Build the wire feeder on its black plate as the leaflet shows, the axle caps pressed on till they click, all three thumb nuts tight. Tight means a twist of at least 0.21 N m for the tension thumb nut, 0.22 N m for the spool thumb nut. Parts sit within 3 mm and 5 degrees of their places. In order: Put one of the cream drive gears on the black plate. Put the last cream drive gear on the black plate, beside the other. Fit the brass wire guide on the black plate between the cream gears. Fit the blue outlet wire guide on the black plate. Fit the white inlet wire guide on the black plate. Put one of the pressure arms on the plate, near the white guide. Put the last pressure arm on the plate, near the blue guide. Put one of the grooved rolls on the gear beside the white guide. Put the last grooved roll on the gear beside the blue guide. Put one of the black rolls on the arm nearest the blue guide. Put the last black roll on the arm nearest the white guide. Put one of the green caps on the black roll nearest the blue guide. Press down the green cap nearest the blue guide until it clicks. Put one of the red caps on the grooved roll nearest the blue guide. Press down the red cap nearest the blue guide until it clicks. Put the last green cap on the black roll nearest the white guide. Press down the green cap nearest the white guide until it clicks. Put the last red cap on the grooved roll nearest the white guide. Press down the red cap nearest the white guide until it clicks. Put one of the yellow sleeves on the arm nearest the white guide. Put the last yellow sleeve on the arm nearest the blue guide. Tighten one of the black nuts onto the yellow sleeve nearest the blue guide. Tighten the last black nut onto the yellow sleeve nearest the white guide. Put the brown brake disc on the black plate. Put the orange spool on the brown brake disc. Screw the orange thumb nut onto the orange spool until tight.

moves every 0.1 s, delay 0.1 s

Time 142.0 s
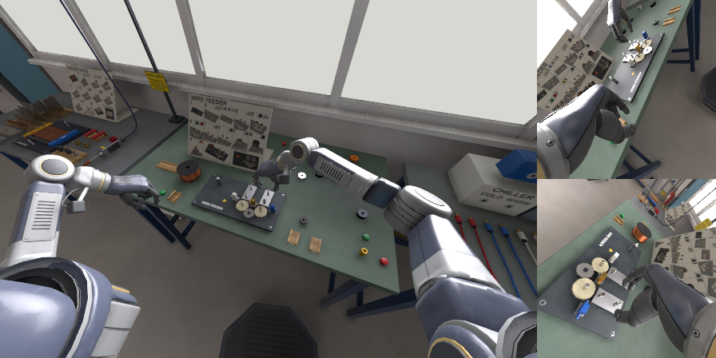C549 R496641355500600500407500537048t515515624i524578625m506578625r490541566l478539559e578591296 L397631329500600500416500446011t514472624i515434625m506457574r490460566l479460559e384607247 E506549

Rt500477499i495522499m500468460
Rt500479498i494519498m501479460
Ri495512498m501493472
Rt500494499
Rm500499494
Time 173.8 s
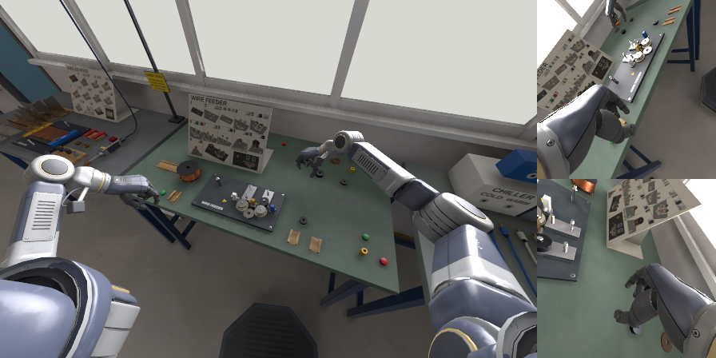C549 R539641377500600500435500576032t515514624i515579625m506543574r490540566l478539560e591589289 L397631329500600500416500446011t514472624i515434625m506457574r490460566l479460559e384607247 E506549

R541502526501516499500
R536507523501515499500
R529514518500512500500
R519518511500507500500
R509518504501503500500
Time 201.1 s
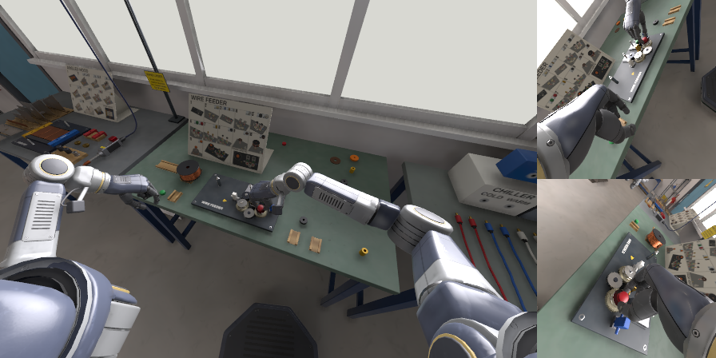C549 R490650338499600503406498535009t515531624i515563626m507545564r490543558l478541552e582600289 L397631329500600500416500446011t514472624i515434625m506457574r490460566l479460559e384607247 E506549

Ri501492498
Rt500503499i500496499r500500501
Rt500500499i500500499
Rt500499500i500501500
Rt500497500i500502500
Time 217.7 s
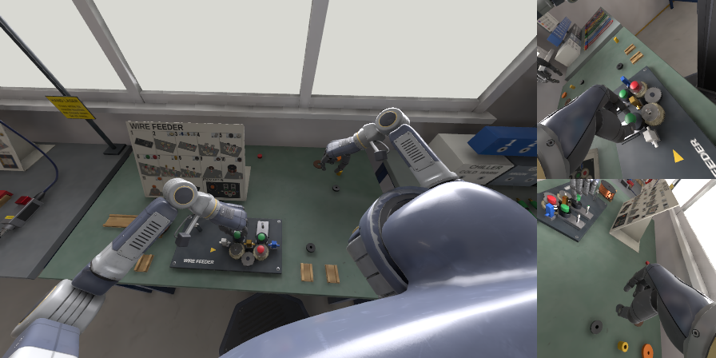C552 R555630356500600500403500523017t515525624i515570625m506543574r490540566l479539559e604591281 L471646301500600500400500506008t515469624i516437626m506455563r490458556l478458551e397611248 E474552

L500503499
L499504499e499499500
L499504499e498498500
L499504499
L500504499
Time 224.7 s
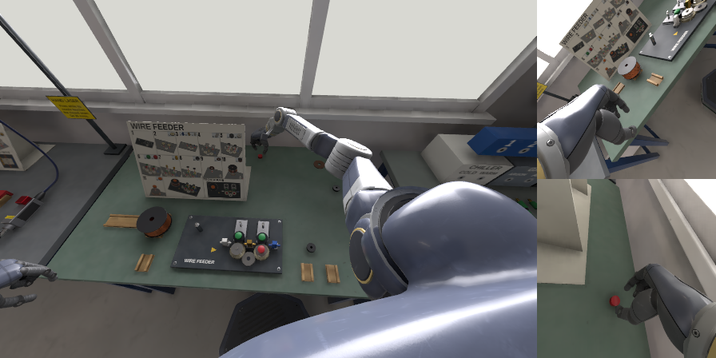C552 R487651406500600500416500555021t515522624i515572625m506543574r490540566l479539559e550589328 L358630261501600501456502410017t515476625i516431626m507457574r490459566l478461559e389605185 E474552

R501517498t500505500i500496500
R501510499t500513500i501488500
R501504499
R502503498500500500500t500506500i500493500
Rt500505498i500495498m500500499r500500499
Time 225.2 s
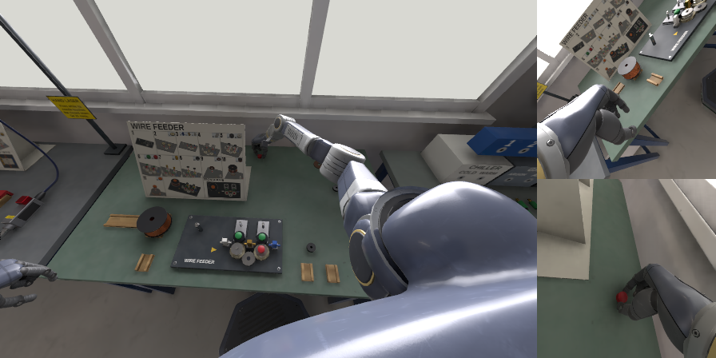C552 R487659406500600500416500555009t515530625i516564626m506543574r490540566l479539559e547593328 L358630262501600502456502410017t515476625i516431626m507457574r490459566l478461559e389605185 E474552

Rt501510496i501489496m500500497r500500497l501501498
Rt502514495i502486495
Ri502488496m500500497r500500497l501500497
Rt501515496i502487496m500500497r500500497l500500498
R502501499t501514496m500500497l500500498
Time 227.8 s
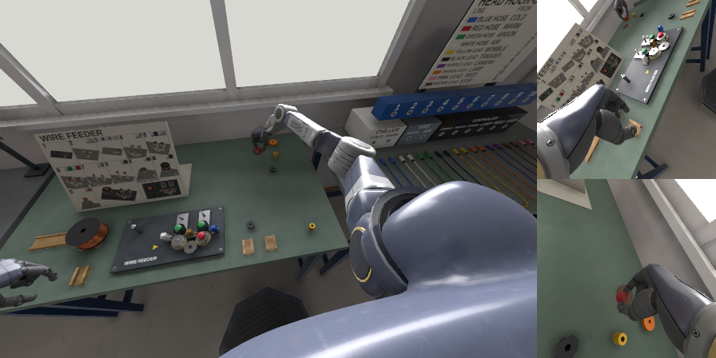C552 R487648406500600500416500555009t515531624i516564625m507545565r490542558l478541552e553588328 L357629262500600501456501410017t515476625i516431626m507457574r490459566l478461559e389605186 E474552

hold
hold
hold
hold
hold
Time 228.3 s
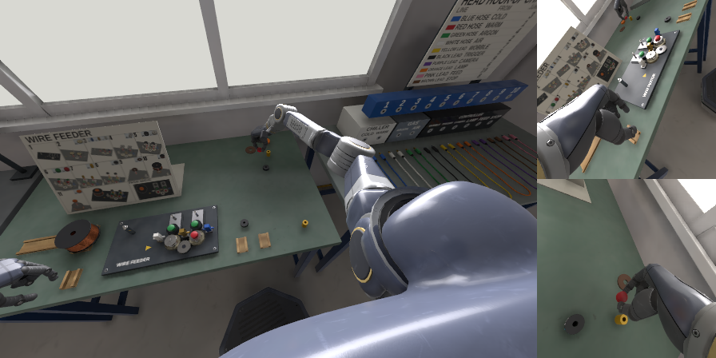C552 R487648406500600500416500555009t515531624i516564625m507545565r490542558l478541552e552588328 L358631262501600501456501410017t515476625i516431626m507457574r490459566l478461559e390605184 E474552

hold
hold
hold
hold
R500485497
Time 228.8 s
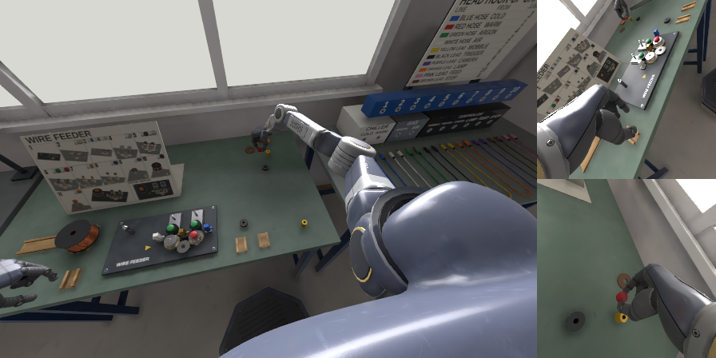C552 R487648406500600500416500555009t515531624i516564625m507545565r490542558l478541552e552588329 L358630262501600501456501410017t515476625i516431626m507457574r490459566l478461559e389605185 E474552

R497473492500499500500
R488477478500495500500
R477488463500492500500
R472496457500491500500e509502497
R471499455500491500500t501508498i501493498e505501498
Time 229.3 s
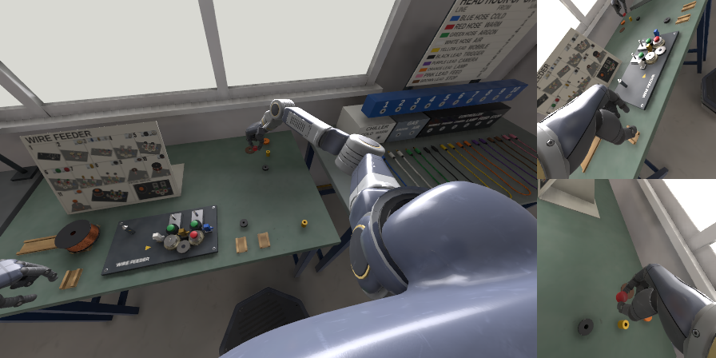C552 R481639397500600500413500549009t515531624i516564625m507545565r490542558l478541552e556587328 L358630261501600501456501410017t515476625i516431626m507457574r490459566l478461559e389605185 E474552

R471500455499491500500t501509497i501491497m500500499r499500499e501503498
R471500455499491500500t501510497i501490497l500500499e497504499
R471500455500491500500t501509498i501491498r500501498l500501499e494503501
R471499455500491500500t501506499i501495499r500501499e492502501
R471500455499491500500l501500501e489502502
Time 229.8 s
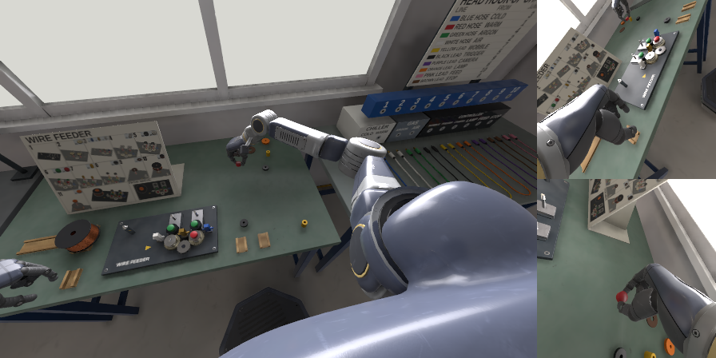C552 R466639375500600500406500535008t515531624i515563625m507545564r490542557l478541552e557588327 L358630262501600501456501410017t515476625i516431626m507457574r490459566l478461559e389605185 E474552

R471500455499490501500i501494498m500500501r500499501e486501503
R472500455500490501500
R471500455500491500500
R471500456500491500500
R471500456500491500500e475499503
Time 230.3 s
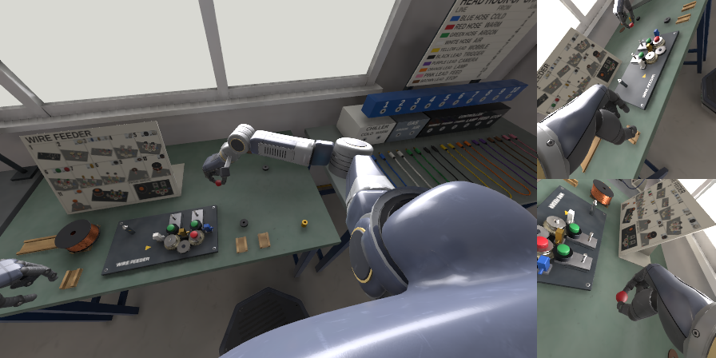C552 R449640350500600500402500517009t516531624i516564625m507545565r490542557l479541552e550589329 L358630262501600501456501410017t515476625i516431626m507457574r490459566l478461559e389605185 E474552

R472500455499491501500e474499502
R472499455499491501500e472499501
R472500455500491500500
R472500456500491500500
R472500456500491501500
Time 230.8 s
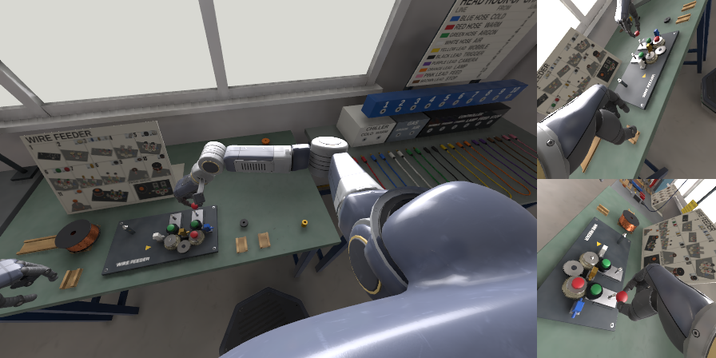C552 R431640323500600500400500498009t516531624i516564625m507545565r490542557l479541552e534588330 L358630262501600501456501410017t515476625i516431626m507457574r490459566l478461559e390605185 E474552

R472500457500491501500e465499494
R475504461500492500500e468498493
R481509468500493500500e473503491
R489513480500496501500e484507492
R496513491
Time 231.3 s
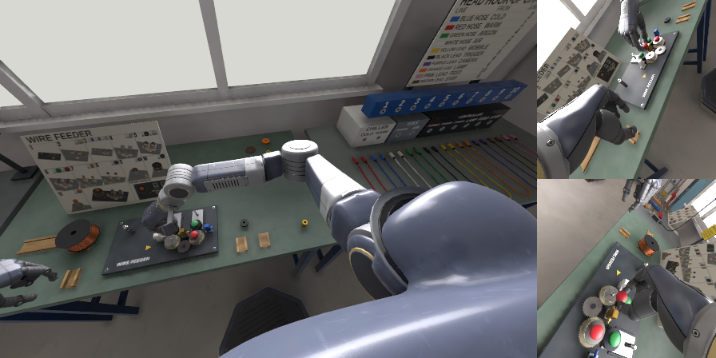C552 R416642301501600500402501482009t516531624i516564625m507545565r490542557l479541552e517589326 L358630262501600501456501410017t515476625i516431626m507457574r490459566l478461559e390605185 E474552

R500508497t499506498r500500501
hold
hold
hold
hold
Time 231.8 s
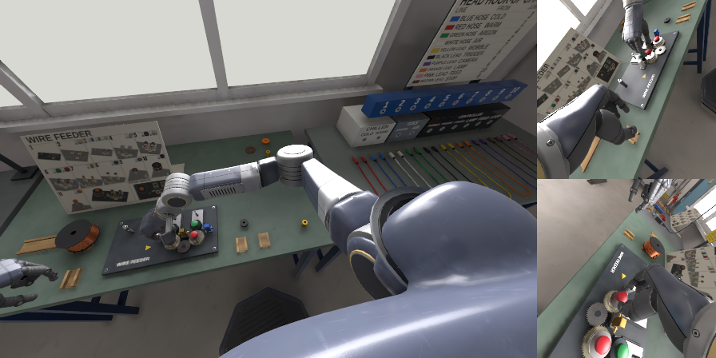C552 R414646299500600500402500481009t515531624i516564625m507545565r490542558l479541552e515591325 L358630262501600501456501410017t515476625i516431626m507457574r490459566l478461559e390605185 E474552

hold
R502499501
hold
R502499500
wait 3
R502499499502499501500
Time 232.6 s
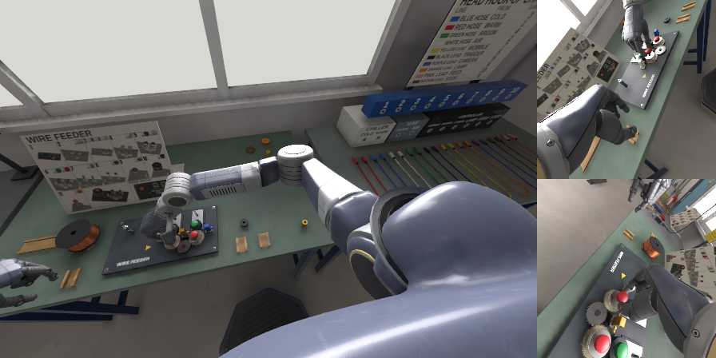C552 R415646299500600500402500481009t515531624i516564625m507545565r490542558l479541552e516591325 L358630262501600501456501410017t515476625i516431626m507457574r490459566l478461559e390605185 E474552

R502499499503499502500
R502501499502500502500
R502504499
R501505500
R501505500
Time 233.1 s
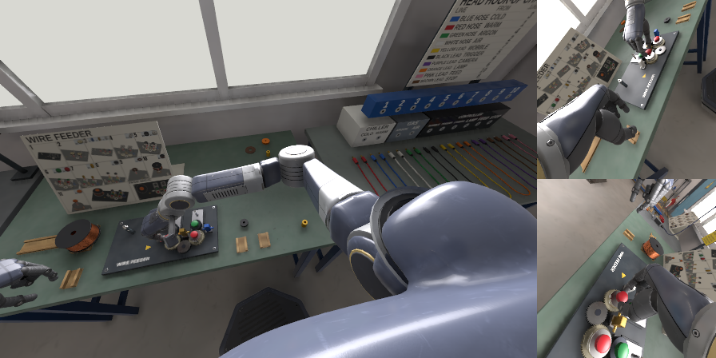C552 R415647299498600503402498480009t515531624i516564625m507545565r490542558l479541552e516592325 L358630262501600501456501410017t515476625i516431626m507457574r490459566l478461559e390605185 E474552

R501504499t501506499
R501504499
hold
R502500499
hold
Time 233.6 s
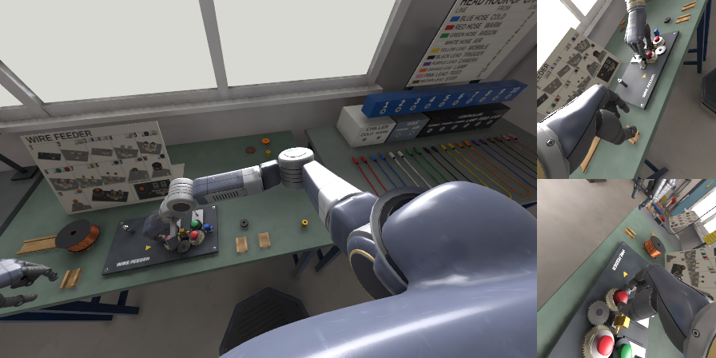C552 R415650299498600503402498480009t515531624i516564625m507545565r490542558l479541552e516593324 L358630262501600501456501410017t515476625i516431626m507457574r490459566l478461559e390605185 E474552

hold
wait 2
Rt501503499i500497499
Rt500499500i500499500
Rt500498500i500501500
Rt500497500i500503500
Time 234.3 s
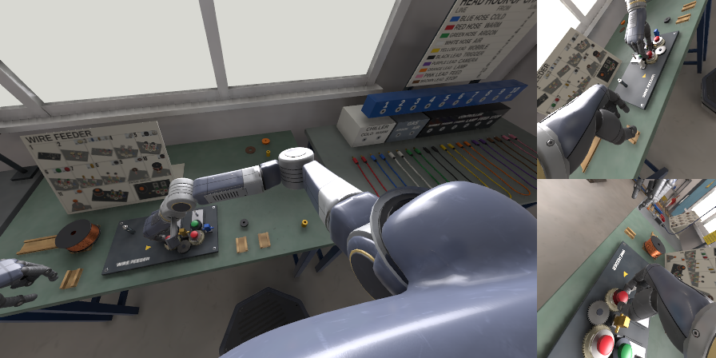C552 R415650299498600503402498480009t515530624i515565625m507545565r490542558l479541552e516593324 L358630262501600501456501410017t515476625i516431626m507457574r490459566l478461559e390605185 E474552

Rt500496500i500504500
hold
Rt500497500i500501500m500499504r500499503l500499502
Rm500500506r500499505l500500503
R499495500499500499500i500501500m499499507l500498505
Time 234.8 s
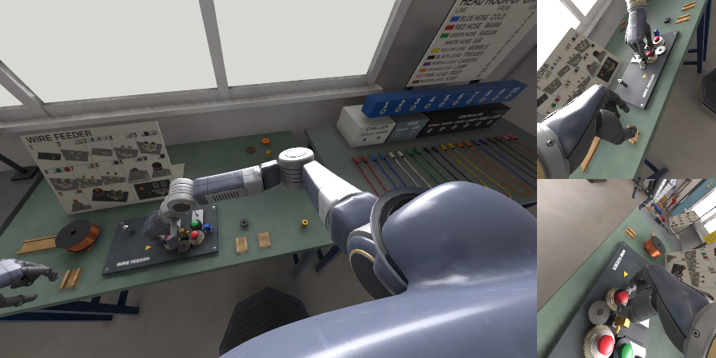C552 R415650299498600503402498480016t514526624i515569625m507545565r490542558l479541553e516593324 L358630262501600501456501410017t515476625i516431626m507457574r490459566l478461559e390605185 E474552

R495486500498500498500m499500502r500499504
R490486498498500498500m500500502r500499503l500498503
R486495497m500500502r500500502l500500502
R487504497m500500502e486498495
R495509498m500500502r500500501e493501496
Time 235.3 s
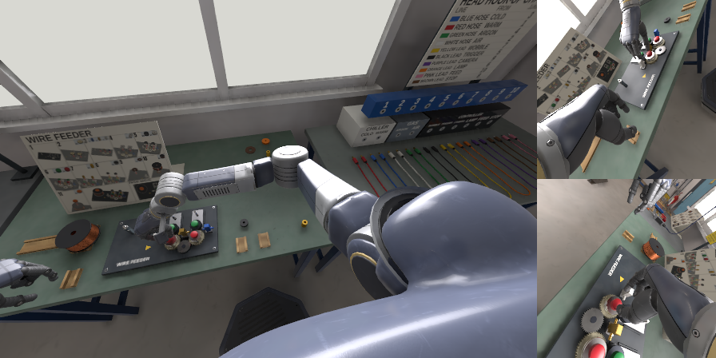C552 R410646298500600500402501480017t514525624i515570625m506544572r490540565l478539559e511590323 L358630262501600501456501410017t515476625i516431626m507457574r490459566l478461559e390605185 E474552

R501510499e499504497
R502510500t501502500e500505498
hold
Rt502503500
hold
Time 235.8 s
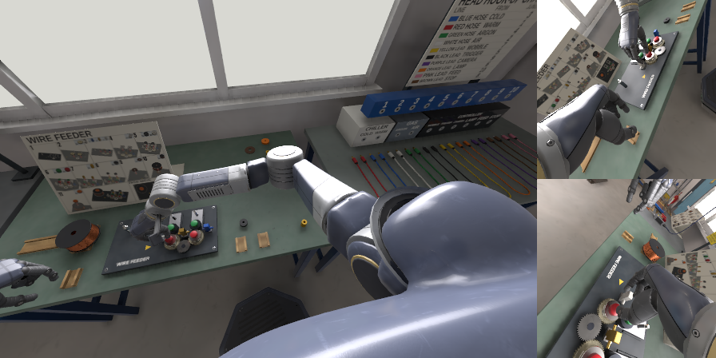C552 R408647298501600500402501481019t514523624i515570625m506543574r490540566l478539559e508590323 L358630262501600501456501410017t515476625i516431626m507457574r490459566l478461559e389605186 E474552

hold
Rt501504500
R504500501500501501500t502505500
R506483504500502501500
R513474515499506502500t501500500
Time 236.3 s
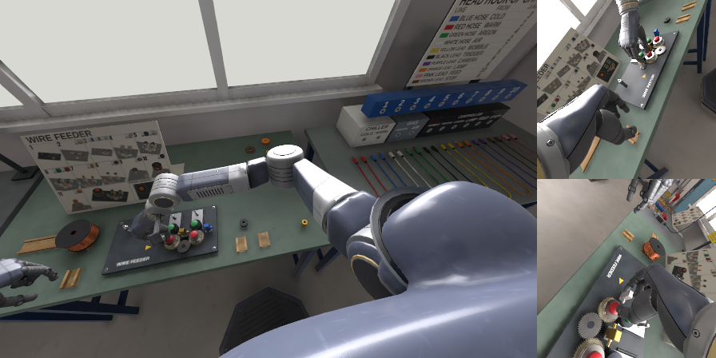C552 R408646299502600501402502481017t515525624i515570625m506543574r490540566l478539559e508589323 L358630262501600501456502410017t515476625i516431626m507457574r490459566l478461559e389605185 E474552

R526482529500512501500t499498500e530493514
R534493538500516501500t499497500e537497513
R535498541500517501500e538500510
R534500541500517500500e536501507
R534501541500516499500e534502504
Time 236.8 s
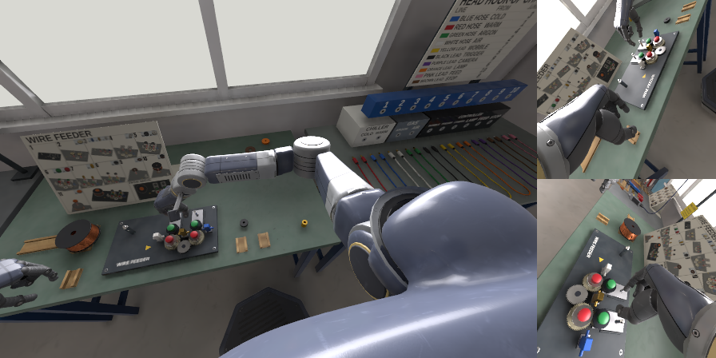C552 R423639317499600500400499507018t515524624i515570625m506543574r490540566l478539559e525587329 L358630262501600501456501410017t515476625i516431626m507457574r490459566l478461559e389605185 E474552

R534501541500516499500e533502502
R534500541500517500500e532502500
R534500541500517500500e530502499
R534500541500517500500e527501498
R534500541501517500500e525500497
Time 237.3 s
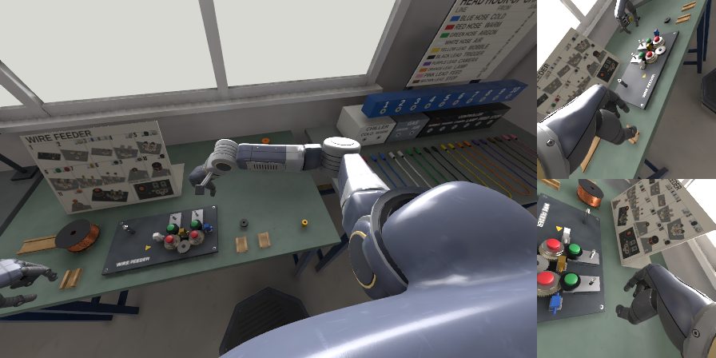C552 R442639340500600500408500539018t515524624i515570625m506543574r490540566l478539559e544588330 L358630262501600501456502410017t515476625i516431626m507457574r490459566l478461559e389605185 E474552

R534500541501517500500e523500496
R534500541500517500500e520500496
R534499541500517500500e517500496
R534500541500516500500e515500496
R534501541500516500500e512499497
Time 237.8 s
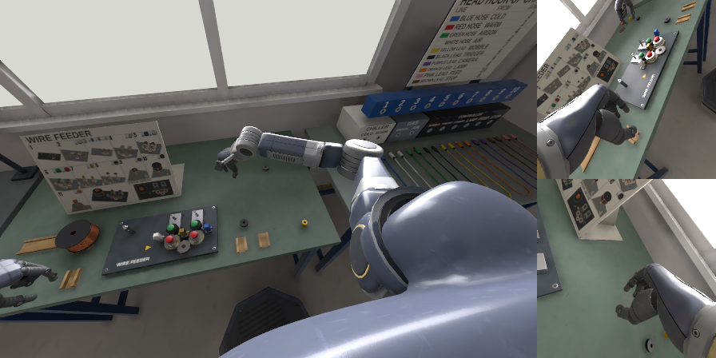C552 R461640363499600500426499567018t515524624i515570625m506543574r490540566l478539559e557589327 L358630262501600501456501410017t515476625i516431626m507457574r490459566l478461559e389605185 E474552

R534500541501517500500e510498498
R534499541501517500500e507498499
R534499541500517500500e504498499
R534500541500517499500e501497500
R534501541501517500500e499497502
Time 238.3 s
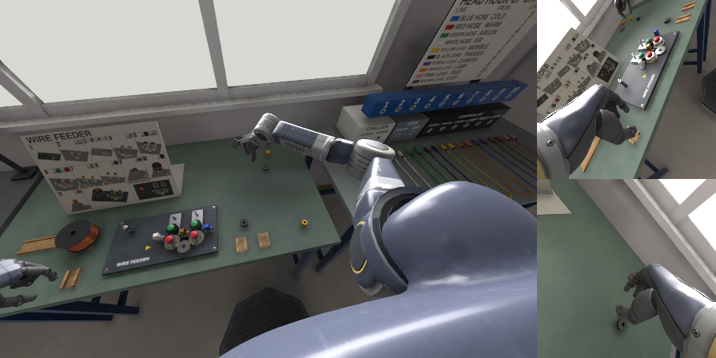C552 R480640387499600500451500587018t515524624i515570625m506543574r490540566l478539559e563588326 L358630262501600501456501410017t515476625i516431626m507457574r490459566l478461559e389606185 E474552

R533500541501517500500e497496503
R531503538501516500500e494497503
R527509532500513500500
R520514522500509500500
R509516510501505500500
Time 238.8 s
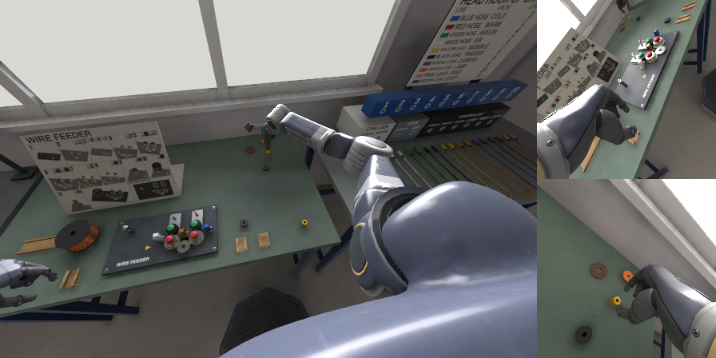C552 R496643407499600500478500598018t515524624i515570625m506543574r490540566l478539559e561586327 L358630262501600501456501410017t515476625i516431626m507457574r490459566l478461559e389605185 E474552

R503512503
R501505500
hold
hold
hold
hold
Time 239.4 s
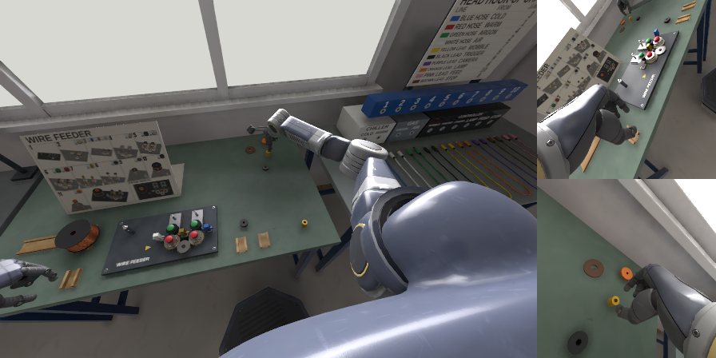C552 R497647409500600501481499598018t515524624i515570625m506543574r490540566l478539559e559589327 L358630262501600501456501410017t515476625i516431626m507457574r490459566l478461559e389605185 E474552

hold
R500500498
hold
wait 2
R501510500
R501520500499500499500
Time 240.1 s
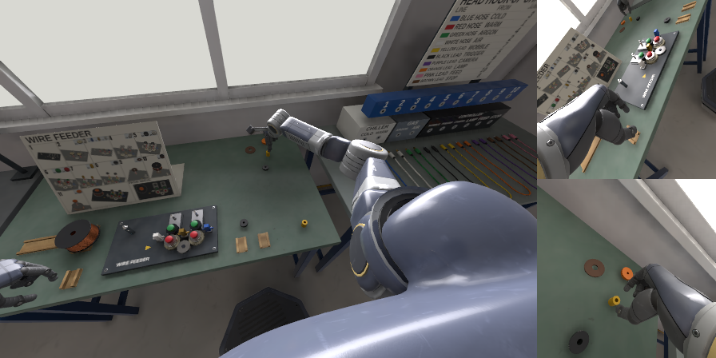C552 R497648409500600501480499598018t515524624i515570625m506543574r490540566l478539559e559589327 L358630262501600501456501410017t515476625i516431626m507457574r490459566l478461559e389605185 E474552

R501520500
R501515500t500504500i500496500
R501509499
R501504499t500504500i500495500
Rt500504500i500495500
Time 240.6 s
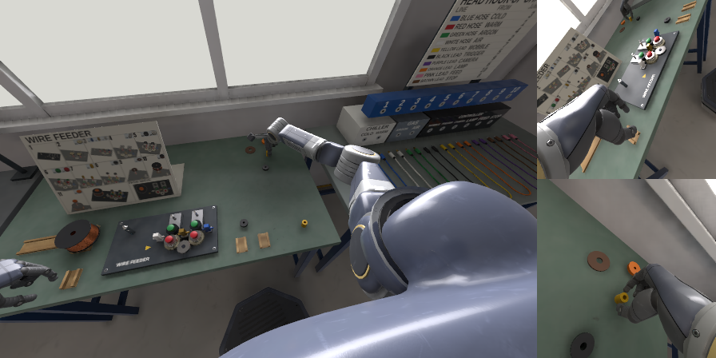C552 R497657409501600500480500598013t516527624i515567625m506543574r490540566l478539559e556593326 L358630261501600501456501410017t515476625i516431626m507457574r490459566l478461559e389605185 E474552

R501500499i500495500
Rt499503500i500495500
Rt499503500i500495500
Rt499500500i500498500
Rt501505499i501495498m500500499r500500499
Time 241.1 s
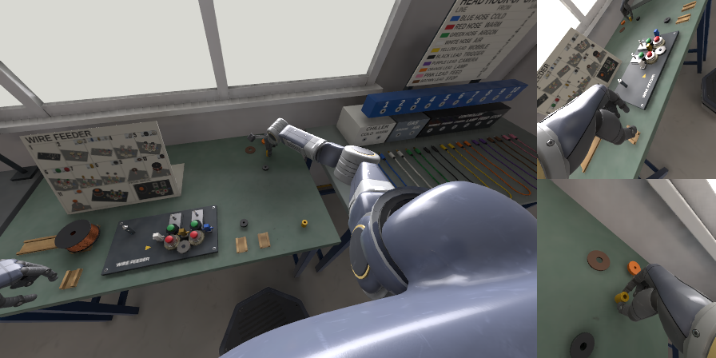C552 R498657409501600500480500598008t515530624i515561626m506543574r490540566l478539559e556593326 L358630262501600501456501410017t515476625i516431626m507457574r490459566l478461559e389605185 E474552

R501497499t501507498i501493497m500500497r500500497l501500497
R500485499t501509498i501492498e502491503
R499471498t501509498m500500497r500500497e505485505
R495460492500497500500i501492498m500500497r500500497l501500498e508483505
R488457485500494500500m500500497r500500497l500500498e508484504
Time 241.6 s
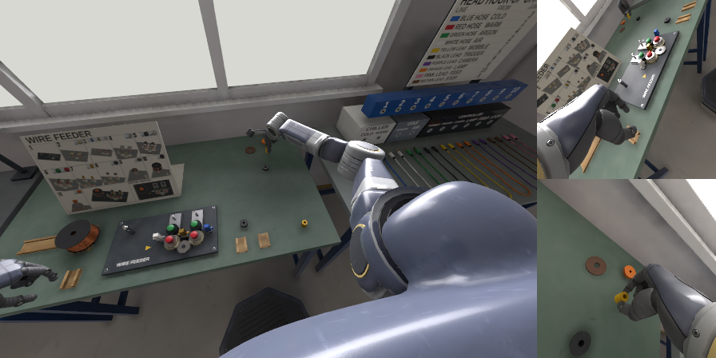C552 R497649408501600500480500598006t515531624i515560626m507544570r490540563l479539556e558589326 L358630261501600501456501410017t515476625i516431626m507457574r490459566l478461559e389605185 E474552

R477468474500490500500t501509498i501491497m500500497r500500497l500500498e505490502
R468484465499486500500t501510497i501490497m500500497r500500497l500500498e501496501
R464494462499484500500t501512496i502489496m500500497l500501498e497500501
R463499461500483500500t501513496i502488496m500500497r500501498l500501498e494503501
R463500460500484500500t501510497i502489496m500500497l500501498e492504501
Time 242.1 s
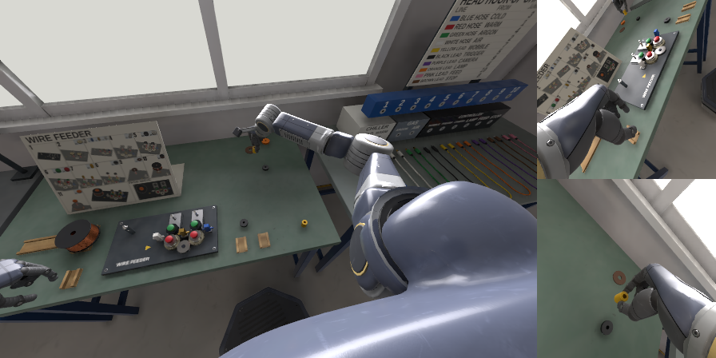C552 R481637392501600500457500590005t515532624i516560625m507544566r491540559l479540553e560585327 L358630262501600501456501410017t515476625i516431626m507457574r490459566l478461559e389605185 E474552

R464500460499484501500m500501498r499501498e489503502
R464500460499483501500m500501498r499501499l500501499e487504502
R463500460500484500500t501511497e484502503
R463500461500484500500i501490497r500502499e481501504
R464500461499484500500e480500504
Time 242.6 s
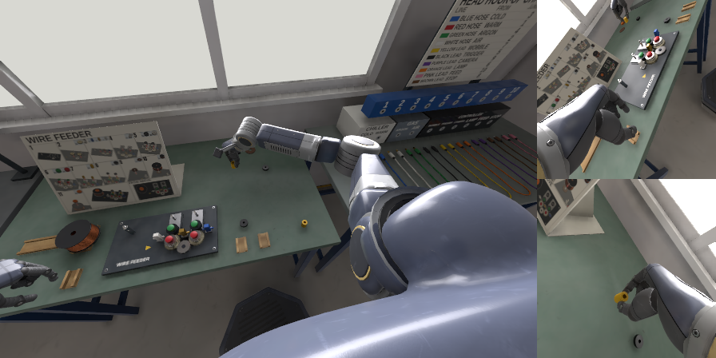C552 R459638370501600500431500573006t515531624i516559625m507545563r490541557l478541551e555587329 L358630262501600501456501410017t515476625i516431626m507457574r490459566l478461559e389606185 E474552

R464500460499484501500e478501503
R464499461500484501500e476502502
R464500461500483500500e473500502
R464500461500483500500e471500501
R464500461500484501500e470499500
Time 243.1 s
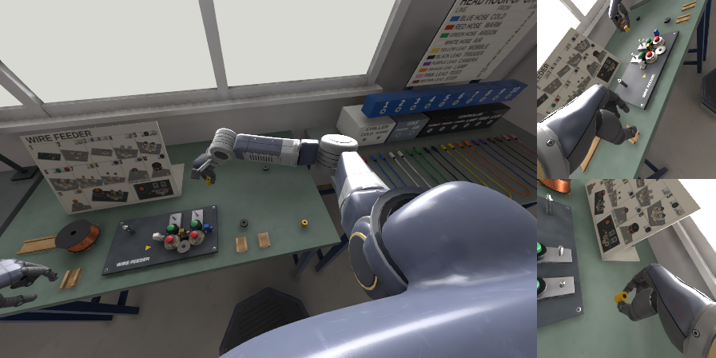C552 R438638349501600500412501547006t515532624i516560625m507545562r490543556l478541551e542587330 L358630262501600501456501410017t515476625i516431626m507457574r490459566l478461559e390605185 E474552

R464500460500484501500e468498499
R464499461500484500500e466497497
R465500462500484500500
R468501465500486501500
R474504470499488501500
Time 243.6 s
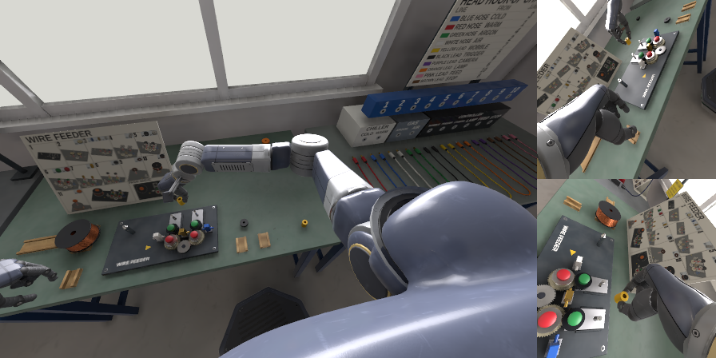C552 R420638329501600500402501520006t515532624i516560625m507545562r490543556l478541551e523586329 L358630262501600501456501410017t515476625i516431626m507457574r490459566l478461559e390605185 E474552

R483507479499492501500
R491509489500496501500
R497505496
hold
hold
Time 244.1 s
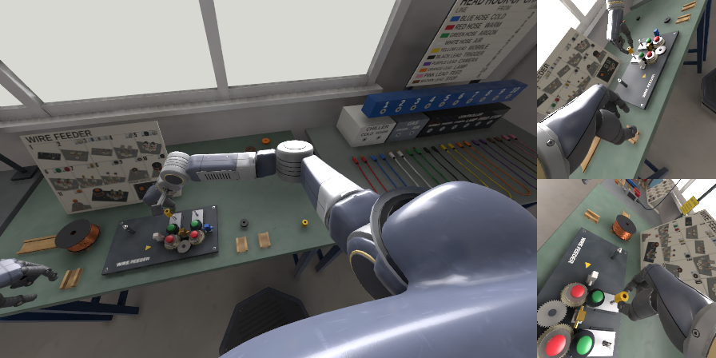C552 R410641320500600500400500507006t515532624i516560625m507545562r490543556l478541551e514588326 L358630262501600501456501410017t515476625i516431626m507457574r490459566l478461559e390605185 E474552

R502500499
R502500499500499500500
R502500500
R502500502
R502501502
R501503501e499498500
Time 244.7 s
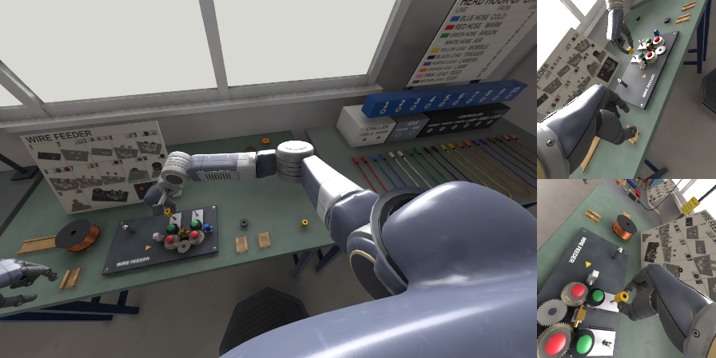C552 R410642320500600500400500506006t515532624i516560625m507545562r490543556l478541551e515588326 L358630262501600501456502410017t515476625i516431626m507457574r490459566l478461559e390605185 E474552

R501505500
R502505499
R502505499
R501505499
R501505499
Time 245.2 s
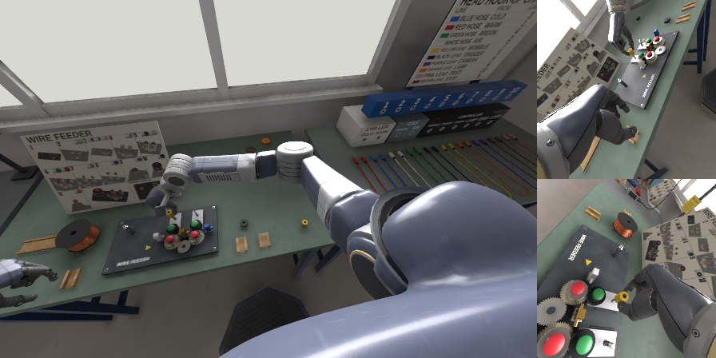C552 R411645320500600500400500506006t515532624i516560625m507545562r490543556l478541551e515589325 L358630262501600501456501410017t515476625i516431626m507457574r490459566l478461559e390605185 E474552

R502505500
R502505500
R502505500
R501505499
R501505499
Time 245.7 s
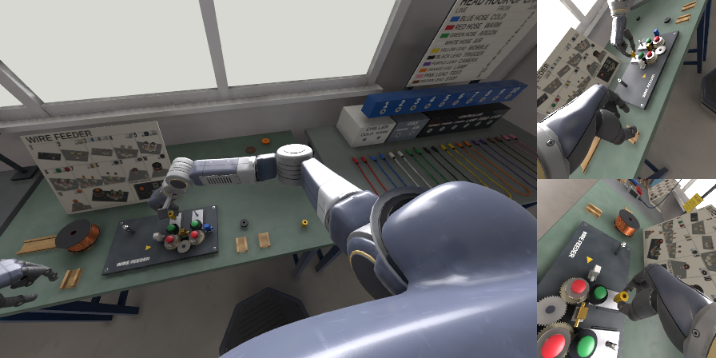C552 R411648320500600500400500506006t515532624i516560625m507545562r490543556l478541551e515590325 L358630262501600501456501410017t515476625i516431626m507457574r490459566l478461559e390605185 E474552

R501504499
R502504499
R502505499t501505499i501494499
R501505500t501500500i500499500
R501503499t500498500i500501500
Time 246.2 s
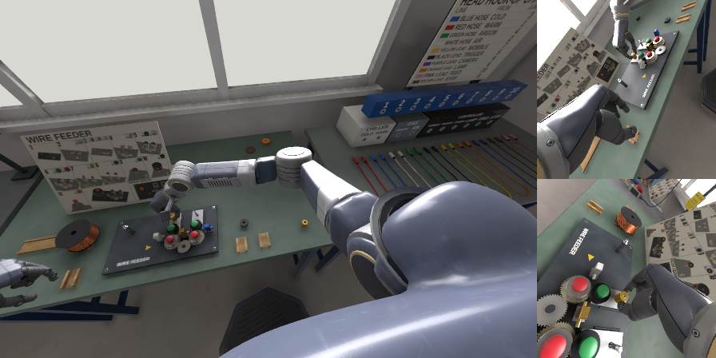C552 R411651320500600500400500506006t516532624i515561626m507545562r490543556l478541551e515592324 L358630262501600501456501410017t515476625i516431626m507457574r490459566l478461559e390605185 E474552

R502501499t500497500i500502500
Rt500497500i500504500
Rt500496500i500506499m500500502r500499502l500499501
Rt499498500m500497504r500498504l501497503
Rm500500506r500499503l501498505
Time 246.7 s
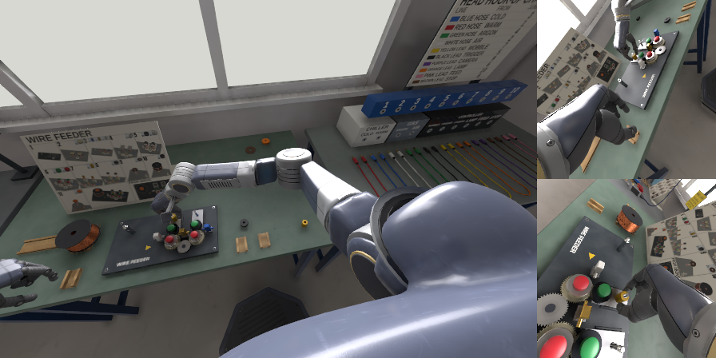C552 R411652320500600500400500506013t516527624i515565626m507545563r490543556l478541551e514593324 L358630262501600501456501410017t515476625i516431626m507457574r490459566l478461559e390605185 E474552

Rm500500506r500499506
Rt500499500m499500506
Rm499500505r500499505l500500502
Rm500499503r500500502l500500502
Rm500500502r500500502
